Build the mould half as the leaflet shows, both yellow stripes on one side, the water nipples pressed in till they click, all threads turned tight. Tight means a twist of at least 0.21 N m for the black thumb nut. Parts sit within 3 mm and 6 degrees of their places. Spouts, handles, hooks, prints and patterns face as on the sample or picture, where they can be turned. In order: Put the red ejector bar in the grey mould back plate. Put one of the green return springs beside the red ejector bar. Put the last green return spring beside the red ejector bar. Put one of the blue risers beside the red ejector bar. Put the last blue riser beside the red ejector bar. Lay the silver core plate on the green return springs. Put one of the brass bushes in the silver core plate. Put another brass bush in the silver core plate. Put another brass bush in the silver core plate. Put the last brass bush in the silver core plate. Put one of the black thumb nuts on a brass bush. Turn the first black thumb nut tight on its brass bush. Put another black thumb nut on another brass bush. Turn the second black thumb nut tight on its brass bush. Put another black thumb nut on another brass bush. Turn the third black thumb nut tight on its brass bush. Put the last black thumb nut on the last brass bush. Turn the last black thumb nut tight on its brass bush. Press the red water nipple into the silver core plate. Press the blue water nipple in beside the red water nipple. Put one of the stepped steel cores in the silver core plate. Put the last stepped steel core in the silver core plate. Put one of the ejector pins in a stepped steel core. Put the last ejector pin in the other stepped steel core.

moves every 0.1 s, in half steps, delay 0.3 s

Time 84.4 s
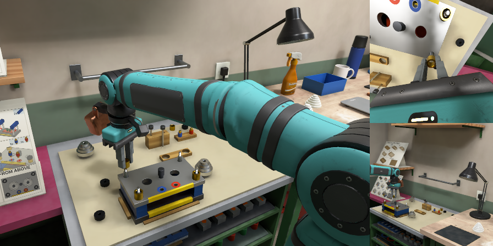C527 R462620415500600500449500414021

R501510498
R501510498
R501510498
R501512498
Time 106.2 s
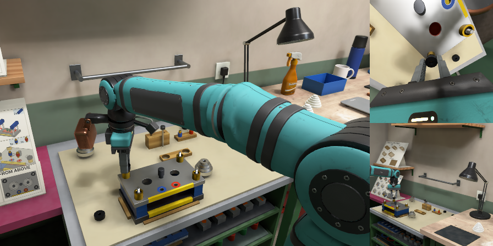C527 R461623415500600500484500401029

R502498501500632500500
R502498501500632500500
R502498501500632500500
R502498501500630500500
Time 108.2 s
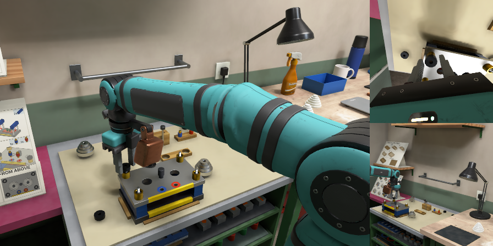C527 R462623415500600500557500582040

R501498498500372500500
R500498500500370500500
R501498498500370500500
R501498498500370500500
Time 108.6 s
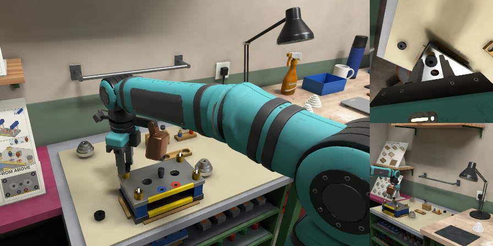C527 R462623415500600500507500600040

R501498498502370501500
R503498499502370501500
R503498499502370501500
R501498498500370500500
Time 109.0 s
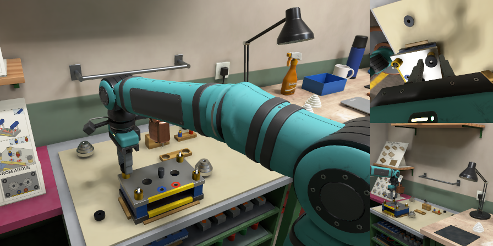C527 R461623415500600500432501573040

R500498500500370500500
R501498498500370500500
R501498498499372502500
R501498498499372502500
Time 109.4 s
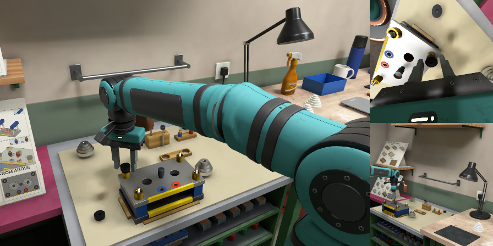C527 R461623415500600500400500501040

R503498499499370502500
R503498499500370500500
R501498498500370500500
R501498498500370500500
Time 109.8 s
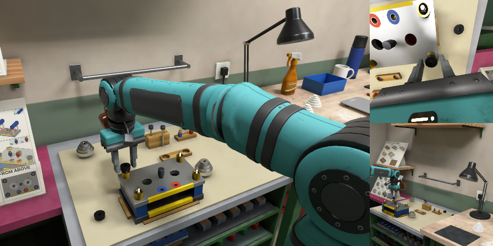C527 R461624415500600500431500428040

R501498498499370502500
R503496499499370502500
R501498498500372500500
R500498500500372500500
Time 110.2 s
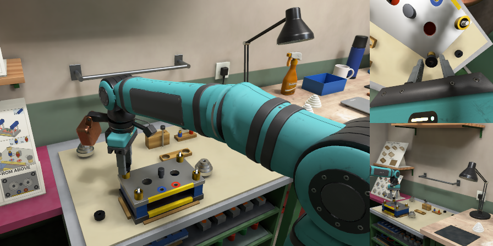C527 R461624415500600500506500400040

R501498498500370500500
R503498499500370500500
R503498499500370500500
R501498498500370500500
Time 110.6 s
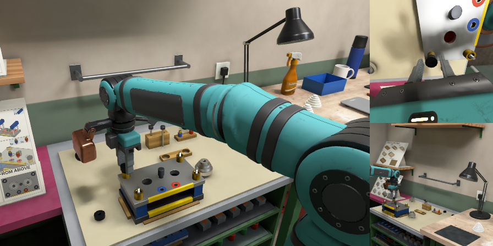C527 R461623415500600500576500435040

R500498500500376500500
R501498498500408500500
R501498498501444498460
R501498498501474498500
